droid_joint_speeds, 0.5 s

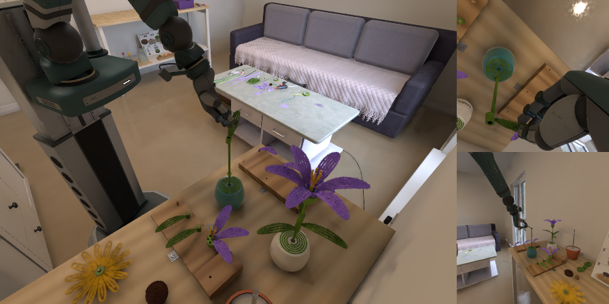R joints -8 19 124 4 -145, 593 40 1106, 89 -23 -39, -27 42 -86, 0, tips 15 39 124, 24 51 125, 6 55 125. Torso joints 757. Base. Camera 823 -403 1443, -35 66 -66, 88 47 -1

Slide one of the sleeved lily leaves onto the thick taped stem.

[0.01, -0.08, 0.10, -0.14, -0.11, 0.99, 0.002, 0.001, -0.001, 0.000, 0.000, 0.000, 0.000, 0.000, 0.000, 0.000, 0.000, 0.000, 0.000]
